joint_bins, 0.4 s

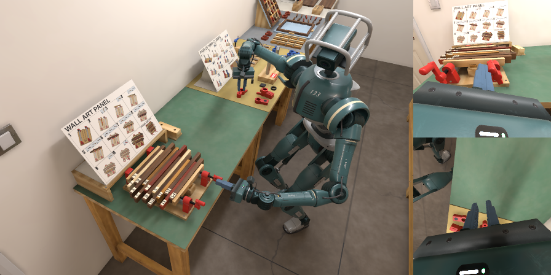R joints 98 69 -74 127 -73 107 -15, 331 -271 223, 0 0 -100, 97 -25 0, 18. L joints 29 39 -26 78 -49 32 -102, 633 229 111, 73 -68 1, -65 -70 -30, 0. Torso joints 320. Base. Camera 907 915 1059, -22 -70 -68, -95 30 1

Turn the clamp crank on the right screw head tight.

128 128 128 128 128 128 128 42 103 135 117 177 115 88 141 0 128 128 128 128
